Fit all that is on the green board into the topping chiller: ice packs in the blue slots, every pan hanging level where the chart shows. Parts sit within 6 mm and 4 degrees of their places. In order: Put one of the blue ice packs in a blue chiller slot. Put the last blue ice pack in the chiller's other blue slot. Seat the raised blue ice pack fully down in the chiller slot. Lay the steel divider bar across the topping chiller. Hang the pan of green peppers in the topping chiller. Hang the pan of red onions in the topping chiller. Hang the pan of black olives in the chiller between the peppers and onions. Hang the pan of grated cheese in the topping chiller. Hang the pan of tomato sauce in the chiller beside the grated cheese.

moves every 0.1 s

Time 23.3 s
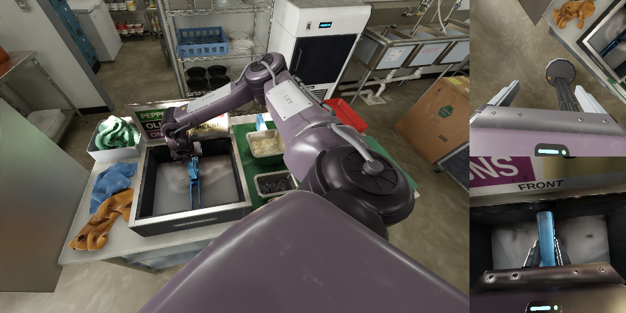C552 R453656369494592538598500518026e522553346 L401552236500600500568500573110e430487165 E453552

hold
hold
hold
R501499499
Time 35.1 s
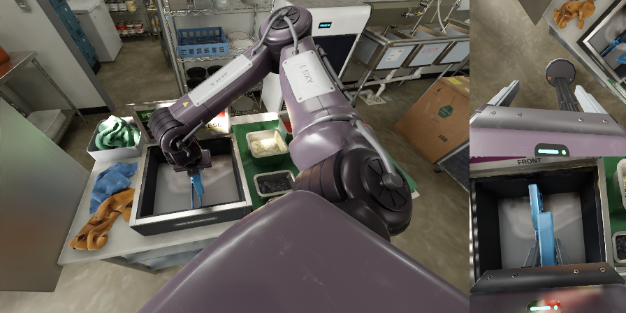C552 R467632339493592539598499518026e527533346 L401552237500600500568500573110e430487165 E453552

R471525475e447506489
R484536485e466522495
R495541494e483530500
R502536500
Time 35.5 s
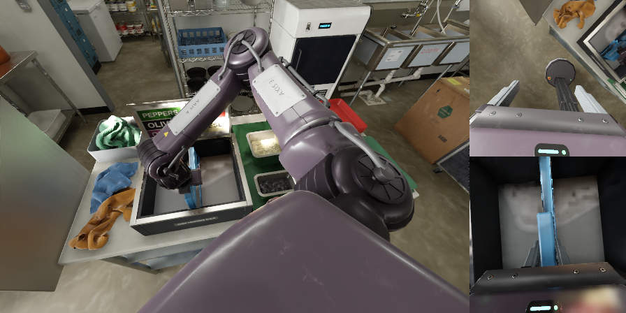C552 R459649332494592539598499518026e511541343 L401552237501600500568500573110e431487166 E453552

R503525501
R502511500
R501502499
hold
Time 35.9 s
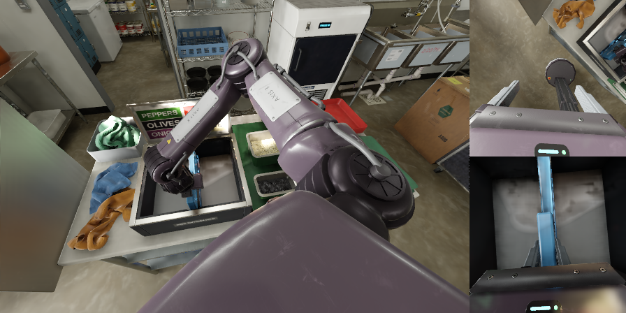C552 R459654332493592539598500518026e509546343 L401552237500600500568500573110e430487165 E453552

hold
hold
hold
R502499500
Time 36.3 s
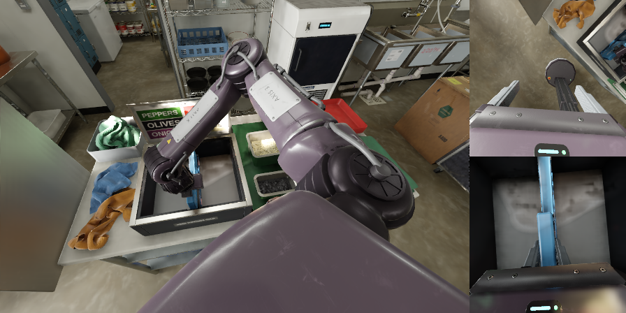C552 R459654332493592539598500518026e509546343 L401552237501600500568500573110e430487165 E453552

R503499500
hold
hold
hold
R503501500
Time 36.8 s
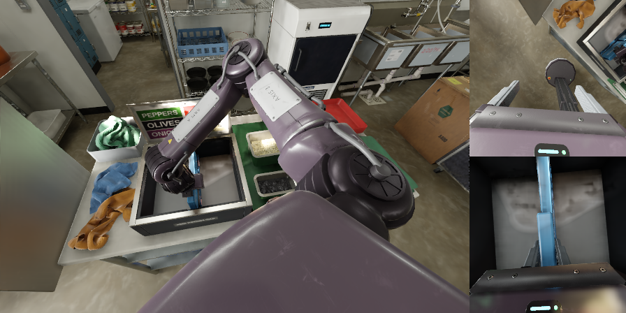C552 R459654332493592539598500518026e509546343 L401552237501600500568500573110e430487165 E453552

R504504501500501500500
R504505501
R502504500
R501504499
